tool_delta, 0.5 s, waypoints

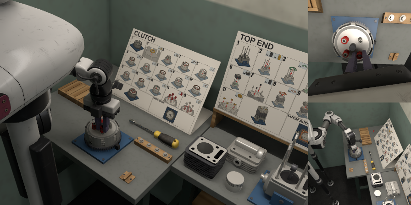R -131 749 856, 0 100 0, 93 0 -38, 16. Base. Camera 1643, 4 59 80, 100 -6 0

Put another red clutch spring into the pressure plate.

R501500507500500500510 B500500500
